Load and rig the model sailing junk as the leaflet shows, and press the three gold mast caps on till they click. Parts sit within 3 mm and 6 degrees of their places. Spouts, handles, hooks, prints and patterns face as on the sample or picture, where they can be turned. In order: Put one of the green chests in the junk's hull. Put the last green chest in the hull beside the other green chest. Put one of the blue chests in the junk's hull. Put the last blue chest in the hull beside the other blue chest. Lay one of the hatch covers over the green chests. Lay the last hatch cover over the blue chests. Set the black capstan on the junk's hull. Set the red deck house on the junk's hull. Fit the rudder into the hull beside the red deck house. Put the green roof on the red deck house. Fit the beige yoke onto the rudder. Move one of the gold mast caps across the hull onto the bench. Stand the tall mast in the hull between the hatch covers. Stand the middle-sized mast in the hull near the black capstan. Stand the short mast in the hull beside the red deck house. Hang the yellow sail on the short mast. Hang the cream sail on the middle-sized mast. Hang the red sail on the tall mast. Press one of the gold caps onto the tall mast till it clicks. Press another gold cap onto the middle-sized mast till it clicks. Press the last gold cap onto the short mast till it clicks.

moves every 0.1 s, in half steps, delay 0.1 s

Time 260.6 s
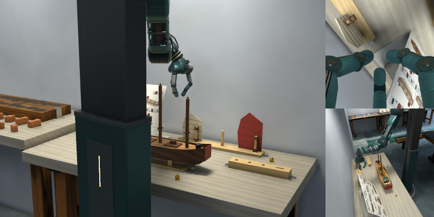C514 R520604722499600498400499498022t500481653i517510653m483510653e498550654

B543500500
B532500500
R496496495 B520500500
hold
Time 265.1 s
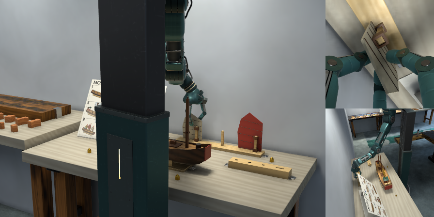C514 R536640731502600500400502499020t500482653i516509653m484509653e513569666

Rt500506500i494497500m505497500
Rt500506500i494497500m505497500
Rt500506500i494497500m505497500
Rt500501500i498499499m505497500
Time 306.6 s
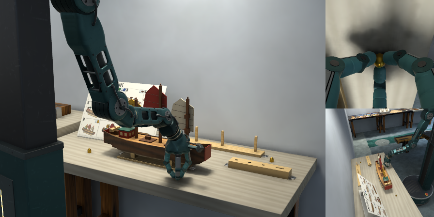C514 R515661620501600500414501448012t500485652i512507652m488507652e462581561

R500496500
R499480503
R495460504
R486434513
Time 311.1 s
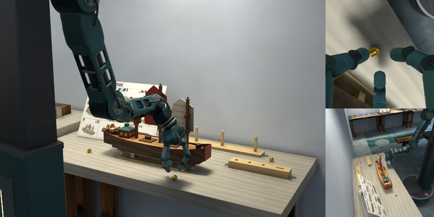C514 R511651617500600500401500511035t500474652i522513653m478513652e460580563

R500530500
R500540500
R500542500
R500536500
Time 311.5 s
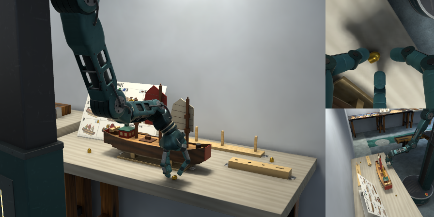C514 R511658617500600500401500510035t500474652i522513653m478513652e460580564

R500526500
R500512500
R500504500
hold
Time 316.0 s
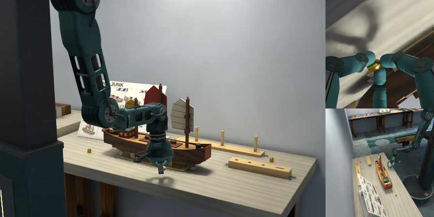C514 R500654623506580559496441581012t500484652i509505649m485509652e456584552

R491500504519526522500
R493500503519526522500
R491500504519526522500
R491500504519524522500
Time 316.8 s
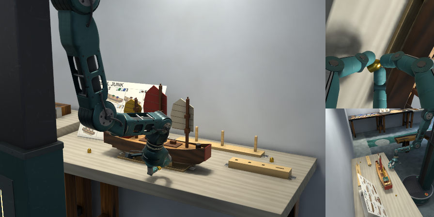C514 R496654626508565576545430556012t500484652i508505649m485509652e454585548

R491500504518522527500
R488500503518520527500
R489500505518518527500
R489502505519518529500
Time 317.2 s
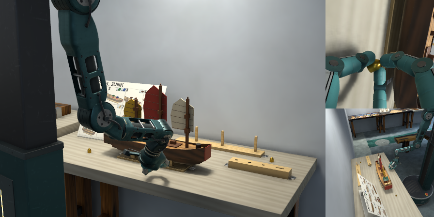C514 R494654627509556583565434538012t500484652i509505649m485509652e454585546

R492502506519518529500
R490502507518516527500
R489502505516514526500
R489504505514510522500
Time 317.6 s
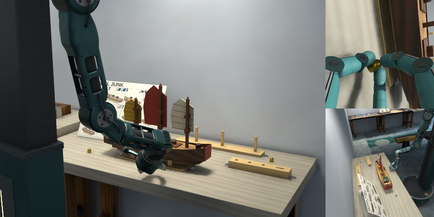C514 R492654628509546588581445520012t500484652i508505649m485509652e455585546

R491506504509508516500
R495504504506504508500
hold
hold
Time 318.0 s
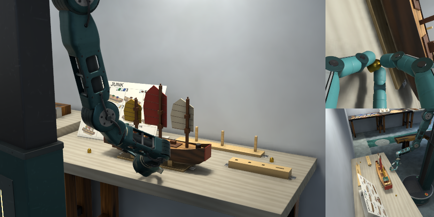C514 R490655629510540591588454511012t500484652i508505649m485509652e457584547

hold
R499508498
R497518499
R500522500
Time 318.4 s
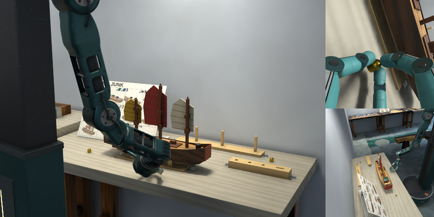C514 R490656629509540591588454511012t500484652i508505649m485509652e458584547

R500520500
R501516502
R500512500498500501500
R500506500
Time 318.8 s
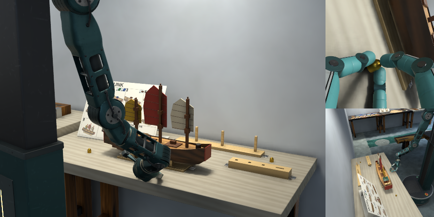C514 R490660629509540591588454511012t500484652i508505649m485509652e461583550

hold
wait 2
Rt500503499m504498499
Rt500499500m501500500
Ri501501500m499500500
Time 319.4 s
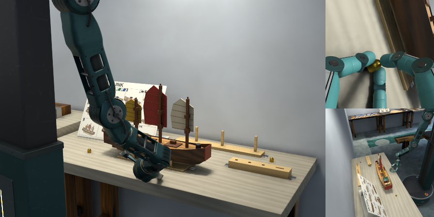C514 R490660629509541591588455511013t500484652i508505649m485509652e462583550

Rt500498499i502501500m499501499
Ri503502500m498501499
Rt500497500i503502501m498501500
Rt500494500i508504502m495503500
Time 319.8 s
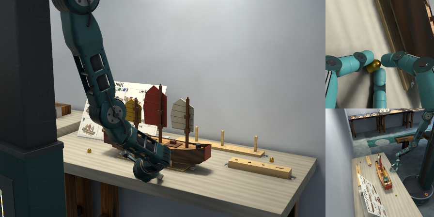C514 R490660629509541591588455511016t500481652i510506649m483510652e462583550

Ri509505503
Rt500496500
Ri505503502
Ri503502501
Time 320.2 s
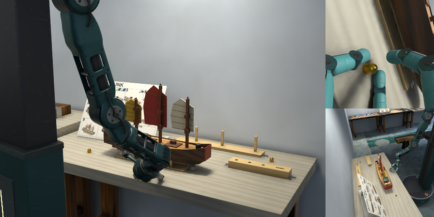C514 R490660629509541591588455511030t500476652i518510651m479512652e462583550

Rm499501501
hold
Rm498501501
hold
R500496496
R500486489
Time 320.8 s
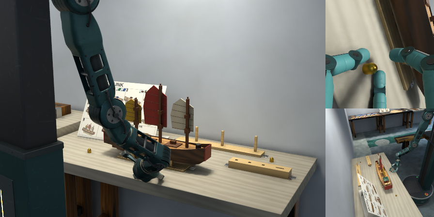C514 R490660629509541591588455511033t500475652i521512652m479512652e462583550

R497478484
R497474484m501500500
R499480487
R499490494
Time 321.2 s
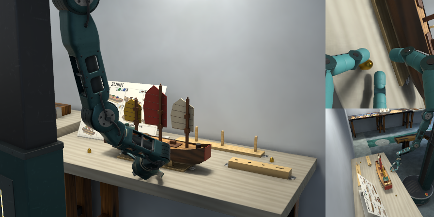C514 R489655626509541591588455511034t500475652i521512652m478513653e457584546

hold
hold
R501490502498498496500t500502500i498499500m503498499
R500478500497496493500i498499499
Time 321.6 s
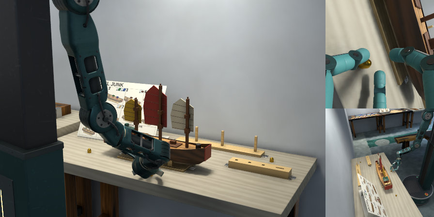C514 R490655626509541591588455511033t500475652i521512652m478512653e455585545

R498480501490494487500t500505498i493496497m508496497
R499492503484490479500t500500501i499500500m501500500
R500498504480486474500t500502499i497498499m503498499
R500498504480484474500t500499501i502501502m498501502
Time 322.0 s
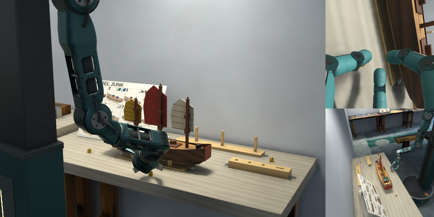C514 R489652626509547588581446521025t500478652i517510651m483510651e452585543

R499498503480482474500t500502499i499500500m501499500
R499498503480482474500t500504499i495497498m505497498
R499496503480480474500t500500501i501501501m498501501
R500496504480480474500m497502501
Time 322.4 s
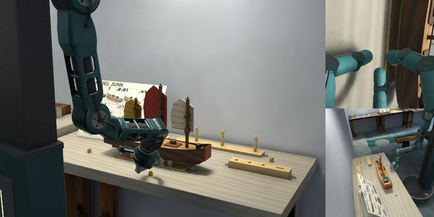C514 R489652626508558581566436539020t500480651i515509651m485509651e451585544

R502498504478480475500
R502498504479478477500t500499500
R500498504480478478500
R500498504480476478500
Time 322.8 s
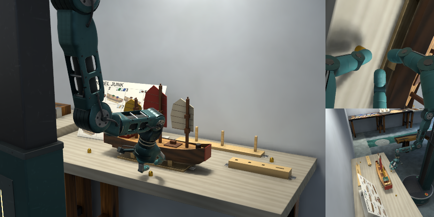C514 R489651627507568573547433558027t500478653i519511653m481511652e451585546

R499498503480476478500
R500498504480474478500
R500498504480474480500
R499498503479474483500
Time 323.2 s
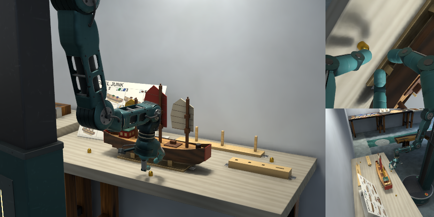C514 R489651627507577563525438574027t500478652i519511653m481511652e453585550

R499498503479474483500
R499500503479472483500
R500498504480472485500
R500498504480472485500
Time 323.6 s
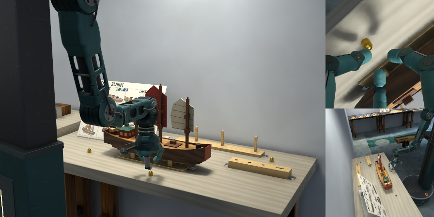C514 R489651627505585552502448585027t500478652i519511653m481511652e454584555

R500498504480470485500
R499500503479470487500
R500498504480470489500
R499500503482470488500
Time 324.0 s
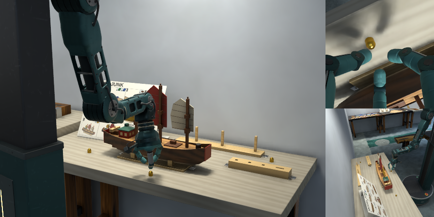C514 R489651628504591540479461590027t500478652i519511653m481511652e455582560

R500500504482468488500
R500500504481468491500
R500498504481468491500
R499498503482468493500
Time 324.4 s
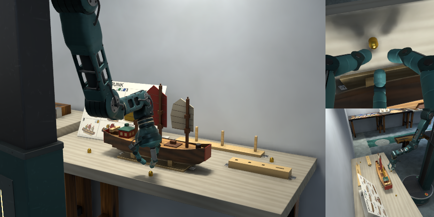C514 R489651628503596528456476586027t500478652i519511653m481511652e456580566

R500498504482468495500
R500500504481468496500
R500500504481466496500
R500500504481466497500
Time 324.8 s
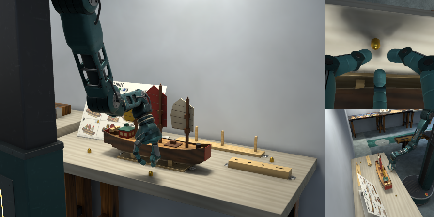C514 R489651629502599515436489576027t500478652i519511653m481511652e456578571

R500498504484468498500
R500498504484472498500
R499500503487476499500
R499500503489482500500
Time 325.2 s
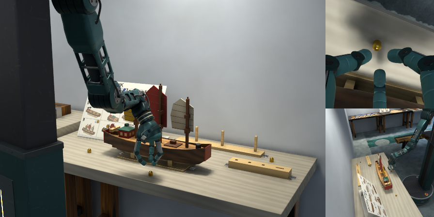C514 R489651629501600503421498561027t500478652i519511653m481511652e456576576

R498500501496490500500
hold
R500500500500500500500
hold
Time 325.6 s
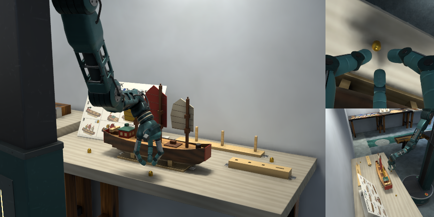C514 R488651629500600500417500555027t500478652i519511653m481511652e456575578

hold
R503514497
R508528492
R508538492
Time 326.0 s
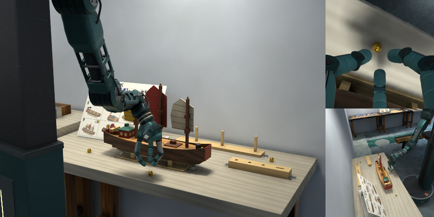C514 R489653629500600500417500555027t500478652i519511653m481511652e456575578

R505540498
R503534501
R500526500
hold
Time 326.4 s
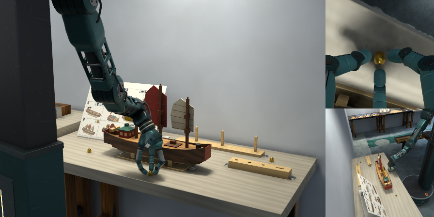C514 R490660628500600500417500556027t500478652i519511653m481511652e458572582

R499504498
hold
Rt500503500i497498500m502499500
Rt500505500i495497500m504498500
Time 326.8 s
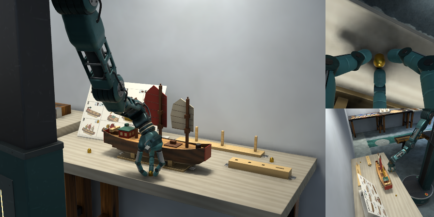C514 R490661628500600500417500556027t500478652i519511653m481511652e458572583

hold
Rt500505500i495497500m504497500
Rt500505500i495497500m504497500
Rt500505500i495497500m504497500
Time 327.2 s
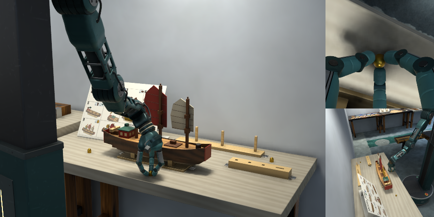C514 R490661628500600500417500556016t500484652i513508653m485509653e458572583

Rt500501499i497499498m502499499
Rt500504497i493496495m506496496
Rt500507496i490494494m510494494
Rt500509496i489494494m511494494
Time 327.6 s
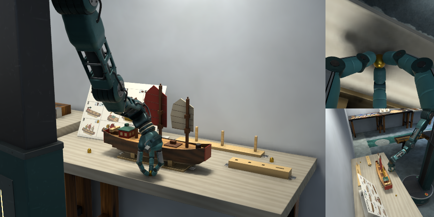C514 R490661628500600500417500556013t500485652i512507652m486508652e458572583

hold
hold
R501480502501498502500
R502456504501492502500
R502428510500484500500
